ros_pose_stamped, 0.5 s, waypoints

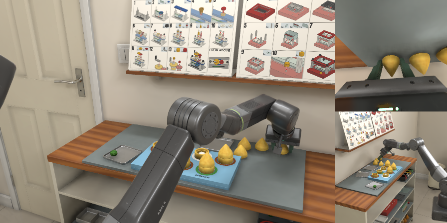R 747 -458 851, 57 -12 -81, 20 98 0, 46. Base. Camera -307 -278 1385, 91 22 -35, 22 -98 -4
pose: {position: {x: 0.7466, y: -0.4577, z: 0.8509}, orientation: {x: 0.098, y: 0.946, z: -0.032, w: 0.306}}
gripper: {position: 0.0459}
base: {forward: 0.0000, left: 0.0000, turn_left: 0.000}

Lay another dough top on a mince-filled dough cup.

pose: {position: {x: 0.7469, y: -0.4580, z: 0.8515}, orientation: {x: 0.098, y: 0.946, z: -0.033, w: 0.306}}
gripper: {position: 0.0412}
base: {forward: -0.0003, left: -0.0001, turn_left: 0.000}
